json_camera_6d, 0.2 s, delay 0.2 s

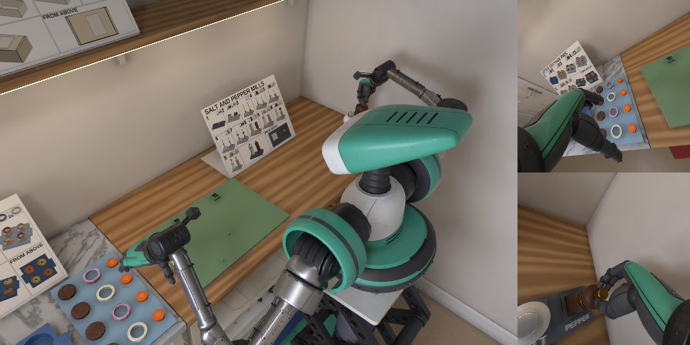R 461 -315 1670, 1 76 65, -14 -64 76, 16, tips 15 31 124, 24 62 125, 6 62 125, -10 40 61, -21 40 55. L -264 243 941, 0 76 66, 88 31 -36, 96, tips 15 12 123, 21 -106 124, 4 -106 125, -13 -107 122, -28 -104 102. Base. Camera 1037, 0 -76 -65
{"right": {"position": [0.461, -0.315, 1.670], "rotation": [-0.990, 0.099, -0.102, -0.142, -0.638, 0.757], "gripper": 0.016, "thumb": [0.015, 0.031, 0.124], "index": [0.024, 0.062, 0.125], "middle": [0.006, 0.062, 0.125], "ring": [-0.010, 0.040, 0.061], "little": [-0.021, 0.040, 0.055]}, "left": {"position": [-0.264, 0.243, 0.941], "rotation": [0.471, -0.578, 0.666, 0.882, 0.309, -0.356], "gripper": 0.096, "thumb": [0.015, 0.012, 0.123], "index": [0.021, -0.106, 0.124], "middle": [0.004, -0.106, 0.125], "ring": [-0.013, -0.107, 0.122], "little": [-0.028, -0.104, 0.102]}, "base": [0.000, 0.000, 0.000]}

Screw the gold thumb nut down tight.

{"right": {"position": [0.462, -0.316, 1.671], "rotation": [-0.799, -0.388, 0.459, 0.601, -0.520, 0.607], "gripper": 0.002, "thumb": [0.016, 0.042, 0.121], "index": [0.023, 0.058, 0.123], "middle": [0.006, 0.056, 0.122], "ring": [-0.010, 0.041, 0.057], "little": [-0.021, 0.041, 0.052]}, "left": {"position": [-0.264, 0.242, 0.941], "rotation": [0.471, -0.578, 0.666, 0.882, 0.309, -0.356], "gripper": 0.096, "thumb": [0.015, 0.012, 0.123], "index": [0.021, -0.106, 0.124], "middle": [0.004, -0.106, 0.125], "ring": [-0.013, -0.107, 0.122], "little": [-0.028, -0.104, 0.102]}, "base": [0.000, 0.000, 0.000]}
